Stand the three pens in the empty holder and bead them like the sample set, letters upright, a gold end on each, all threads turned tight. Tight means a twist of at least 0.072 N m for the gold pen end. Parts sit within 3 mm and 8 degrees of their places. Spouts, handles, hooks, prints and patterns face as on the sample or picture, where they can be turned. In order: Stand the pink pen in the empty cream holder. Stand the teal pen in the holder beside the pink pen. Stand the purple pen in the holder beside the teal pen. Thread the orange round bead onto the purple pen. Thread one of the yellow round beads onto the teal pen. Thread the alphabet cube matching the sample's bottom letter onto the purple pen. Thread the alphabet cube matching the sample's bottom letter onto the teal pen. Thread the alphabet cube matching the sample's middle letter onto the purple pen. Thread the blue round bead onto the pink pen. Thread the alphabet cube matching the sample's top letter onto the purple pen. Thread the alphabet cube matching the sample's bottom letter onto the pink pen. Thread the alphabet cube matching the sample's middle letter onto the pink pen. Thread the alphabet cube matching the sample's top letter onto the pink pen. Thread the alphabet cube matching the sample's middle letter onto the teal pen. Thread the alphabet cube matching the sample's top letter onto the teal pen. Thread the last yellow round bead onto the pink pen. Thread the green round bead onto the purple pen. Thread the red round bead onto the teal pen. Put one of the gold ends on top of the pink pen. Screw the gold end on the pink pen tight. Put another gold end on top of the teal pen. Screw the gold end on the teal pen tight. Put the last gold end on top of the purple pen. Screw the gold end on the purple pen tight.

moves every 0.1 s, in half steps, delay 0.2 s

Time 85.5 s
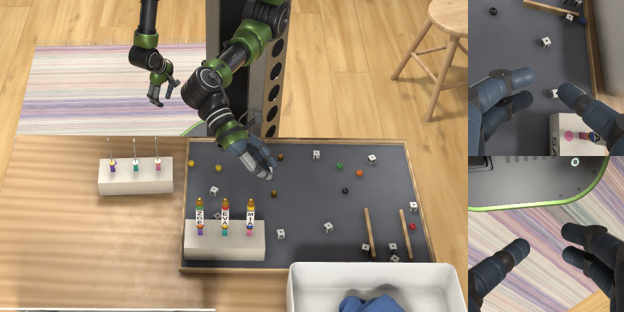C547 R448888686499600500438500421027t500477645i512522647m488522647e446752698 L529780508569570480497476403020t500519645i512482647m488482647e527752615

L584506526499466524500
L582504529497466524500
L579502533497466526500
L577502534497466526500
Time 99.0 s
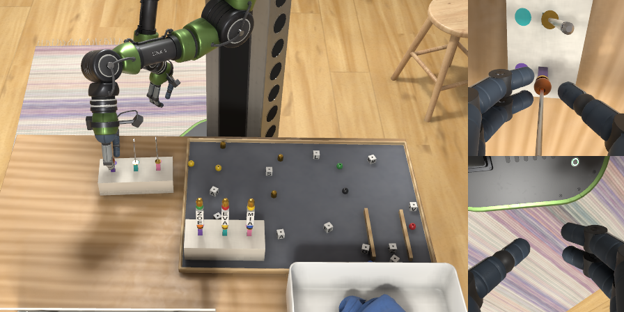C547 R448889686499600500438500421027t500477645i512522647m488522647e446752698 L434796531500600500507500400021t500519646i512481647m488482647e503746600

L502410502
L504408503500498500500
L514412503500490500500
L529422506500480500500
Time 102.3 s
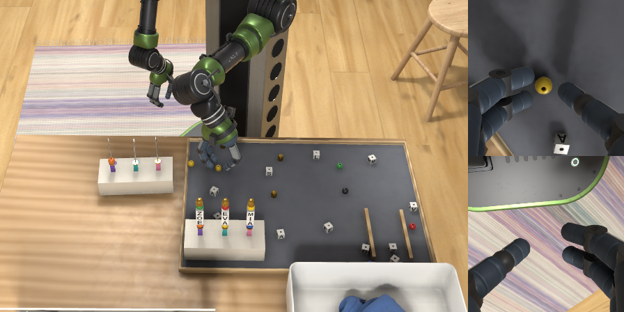C547 R448888686499600500438500421027t500477645i512522647m488522647e446752698 L499813542500600500590500456021t500519646i512481647m488482647e531752622

Lt500495500i500505500m500504500
Lt500494500i500506500m500505500
Lm500505500
Lt500494500i500506500m500505500
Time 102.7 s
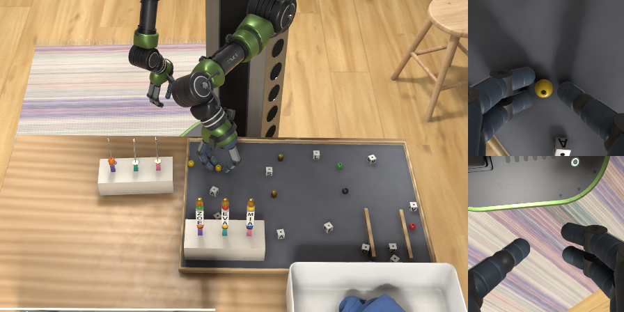C547 R448888686499600500438500421027t500477645i512522647m488522647e446752698 L499814542500600500590500456017t500518646i512483647m488483647e531752621

Lt500494500i500506500m500505500
Lt500494500i500506500m500505500
Lt500498499i500502499m500501499
Lt500495497i500504498m500503498
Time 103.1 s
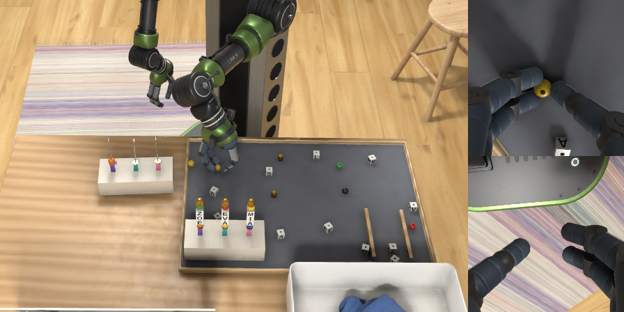C547 R448888686499600500438500421027t500477645i512522647m488522647e446752698 L499814542500600500590500456006t500512646i512489647m488488647e531752621

Lt500494496i500505497m500505497
Lt500494497m500505498
Lt500494498
hold
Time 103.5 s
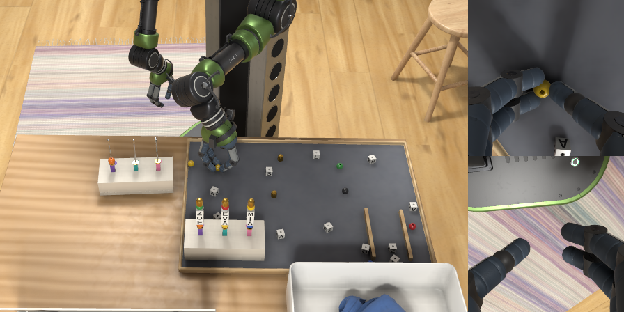C547 R448888686499600500438500421027t500477645i512522647m488522647e446752698 L499814542500600500590500456004t500511645i512490647m488489646e531752621

hold
hold
L502488502
L500468502500502500500
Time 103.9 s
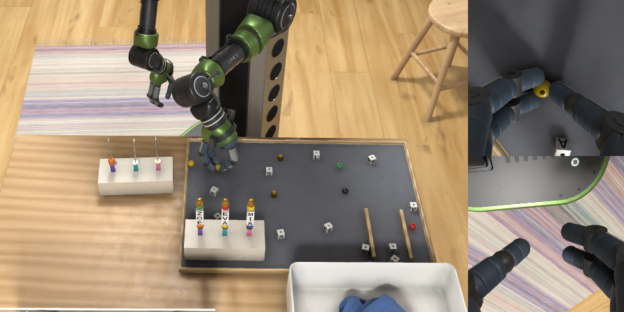C547 R448888686499600500438500421027t500477645i512522647m488522647e446752698 L499814542500600500590500456004t500511645i512490647m488489646e531752621

L500438500500508500500
L496416499500516500500
L486398497500522500500
L475392495500526500500
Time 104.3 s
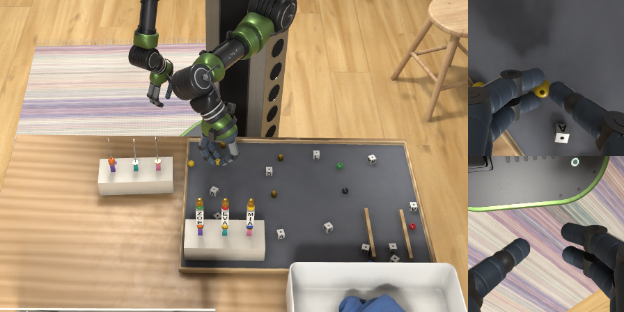C547 R448888686499600500438500421027t500477645i512522647m488522647e446752698 L499807542500600500589500453004t500511645i512490647m488489646e531752622

L457394491500528500500
L439404487502528500500
L420420483502526500500
L406436480500526500500
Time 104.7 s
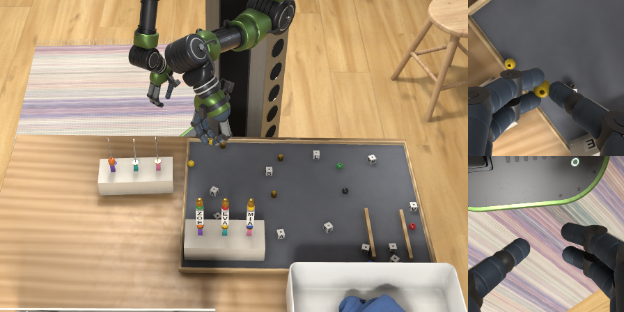C547 R448888686499600500438500421027t500477645i512522647m488522647e446752698 L493787541500600500580500440004t500511645i512490647m488489646e530752620

L394456478500526500500
L389470475500528500500
L385480474500528500500
L386486476500526500500
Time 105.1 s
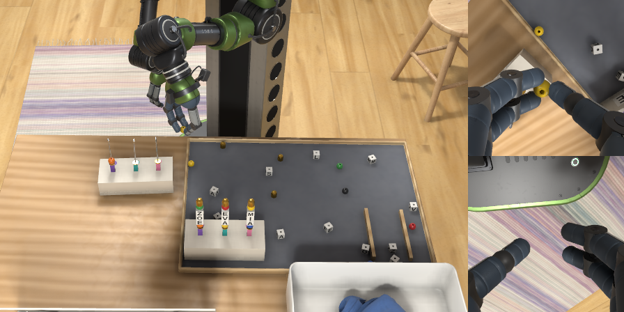C547 R448888686499600500438500421027t500477645i512522647m488522647e446752698 L476776537500600500569500427004t500511645i512490647m488489646e521752610

L390490477500526502500
L398492479500524502500
L420494483500518502500
L445496489500512502500
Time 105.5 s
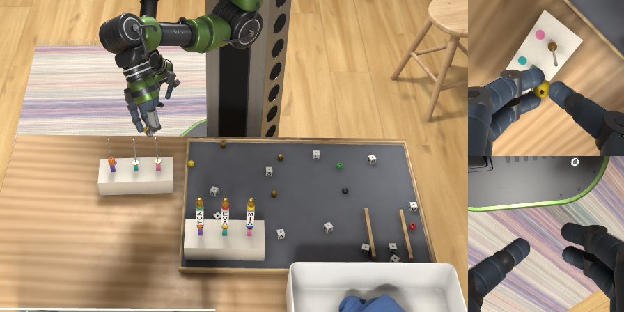C547 R448889686499600500438500421027t500477645i512522647m488522647e446752698 L455773533501600500555500417004t500511645i512490647m488489646e508748601

L472498496500508502500
L490500500
hold
hold
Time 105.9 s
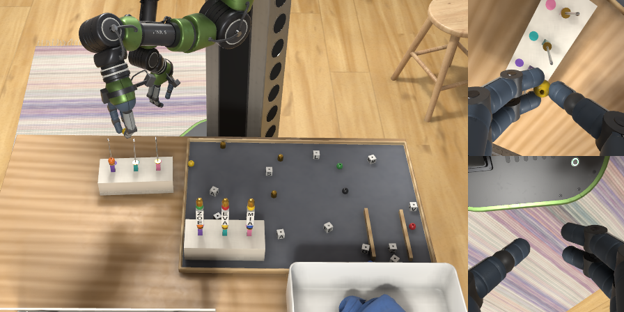C547 R448889686499600500438500421027t500477645i512522647m488522647e446752698 L445773531501600500549500413004t500511645i512490647m488489646e501745597

hold
L506504501
L508506500
L512506500
L512506500
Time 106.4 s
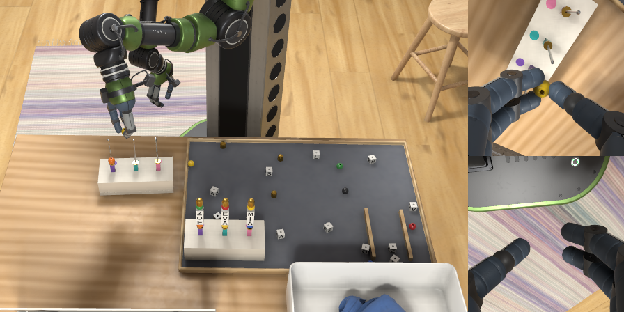C547 R448889686499600500438500421027t500477645i512522647m488522647e446752698 L445773531500600500548500413004t500511645i512490647m488489646e501745597

L514508503
L512508502
L512508502
L510508500
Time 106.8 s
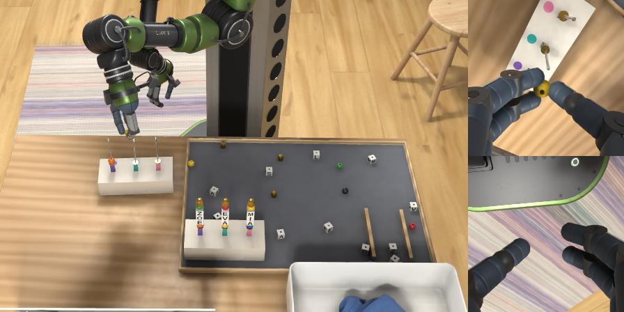C547 R448888686499600500438500421027t500477645i512522647m488522647e446752698 L447774531500600500548500413004t500511645i512490647m488489646e502746598

L510508500
L510508502
L508510502
L505512503
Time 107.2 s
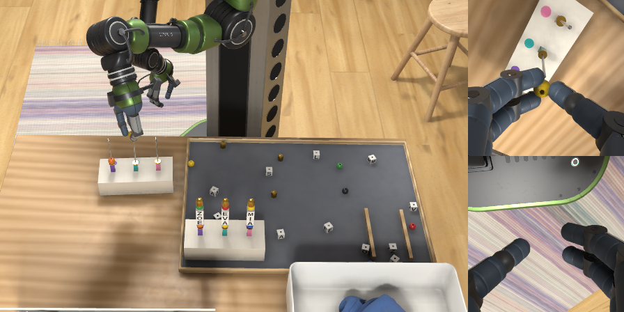C547 R448889686499600500438500421027t500477645i512522647m488522647e446752698 L449775531500600500548500413004t500511645i512490647m488489646e504746598

L502512502
L502510502
L502510500
L502510500
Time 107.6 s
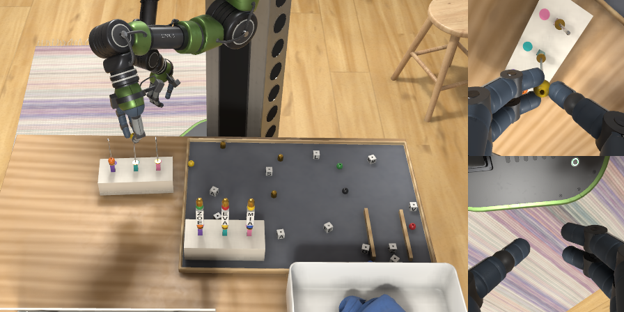C547 R448888686499600500438500421027t500477645i512522647m488522647e446752698 L450777531500600500549500413004t500511645i512490647m488489646e505747599

hold
hold
hold
L497512504
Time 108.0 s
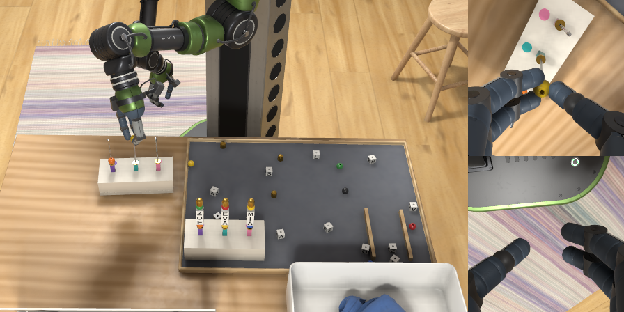C547 R448889686499600500438500421027t500477645i512522647m488522647e446752698 L450778531500600500548500413004t500511645i512490647m488489646e505747599

L494526507
L494542507
L497552505
L499558504
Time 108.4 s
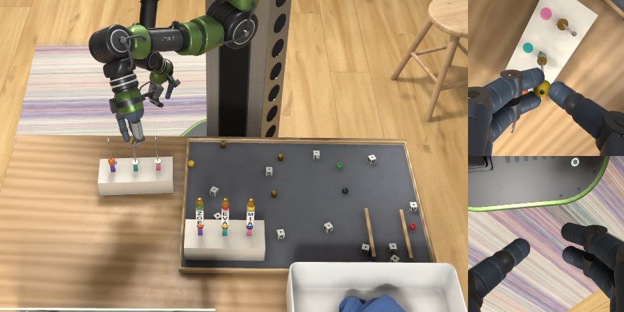C547 R448889686499600500438500421027t500477645i512522647m488522647e446752698 L449781531500600500549500413004t500511645i512490647m488489646e505747599

L502558502
L502552502
L502544500
L502534500
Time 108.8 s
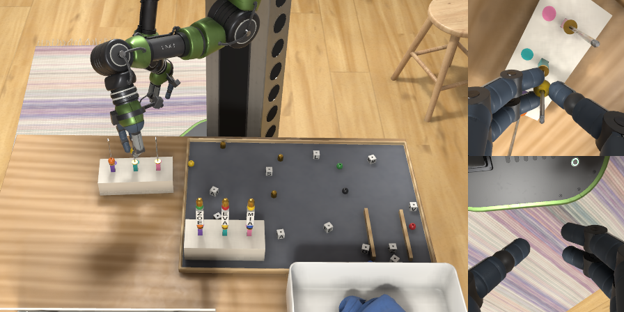C547 R448888686499600500438500421027t500477645i512522647m488522647e446752698 L448791532500600500548500413004t500511645i512490647m488489646e506748601

L502526500t500496499i500504499m500504499
L502516502t500499500i500501500m500501500
Lt500501500i500499500m500499500
Lt500502500i500498500m500498500
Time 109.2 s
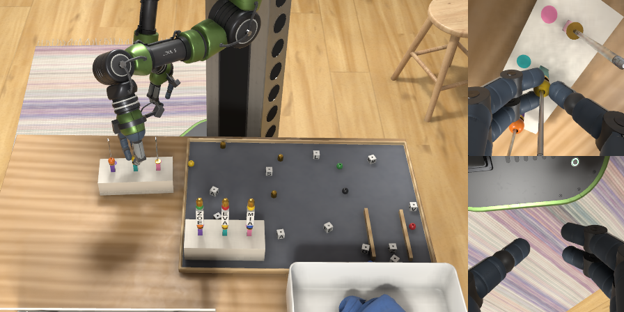C547 R448889686499600500438500421027t500477645i512522647m488522647e446752698 L449797532500600500549500413005t500511646i512490647m488489646e507748601

Lt500503500i500497500m500496500
Lt500504500i500495500m500495500
Lt500507500i500494500m500494500
Lm500497500
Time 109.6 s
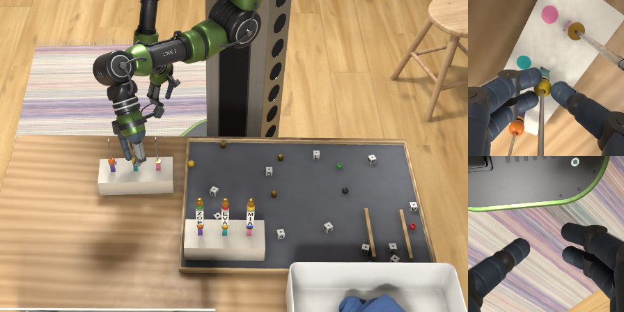C547 R448889686499600500438500421027t500477645i512522647m488522647e446752698 L448797532500600500549500413010t500513646i512487647m488486647e507748601

hold
hold
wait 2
L500488500
L500470500
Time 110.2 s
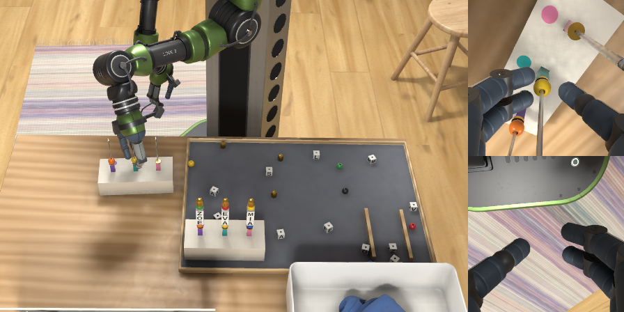C547 R448889686499600500438500421027t500477645i512522647m488522647e446752698 L448797532500600500548500413021t500520646i512482647m488482647e507748601

L500444500
L502424500
L502412500
L504410501t500502500i500498500m500498500
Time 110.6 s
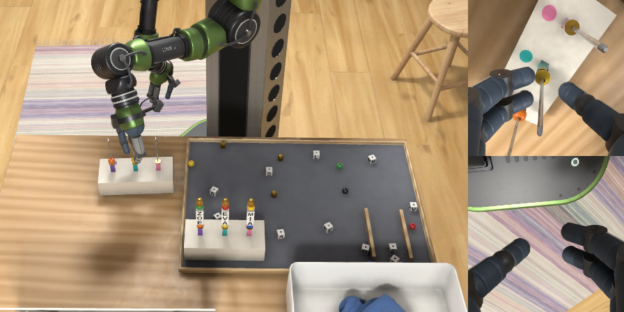C547 R448889686499600500438500421027t500477645i512522647m488522647e446752698 L448790532500600500548500413021t500520646i512482647m488482647e507748601

L517414497
L535424491m500498500
L569458482
L599494474
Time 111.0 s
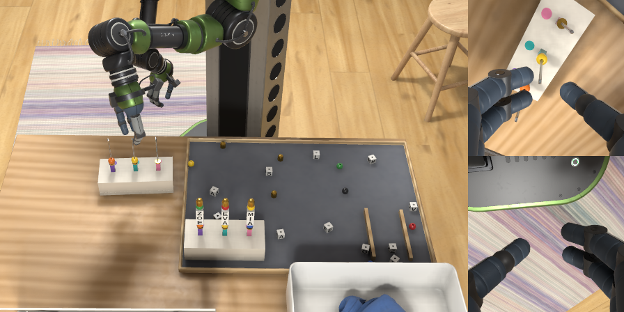C547 R448889686499600500438500421027t500477645i512522647m488522647e446752698 L450774531500600500548500413024t500521646i512480647m488481647e505747599

L619522470
L623532467500498500500
L625536467
L623536467
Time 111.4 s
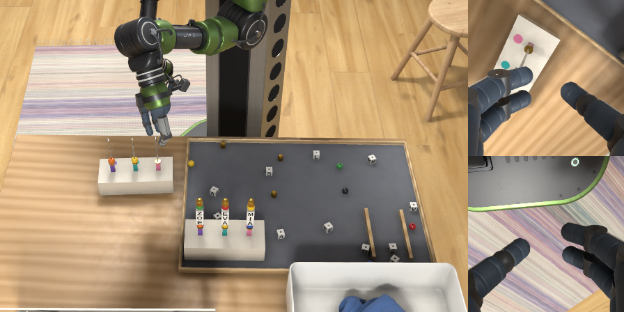C547 R448888686499600500438500421027t500477645i512522647m488522647e446752698 L467773526500600500549500413025t500522646i512480647m488480647e511749600

L623536467
L623536467
L623536469
L623536469
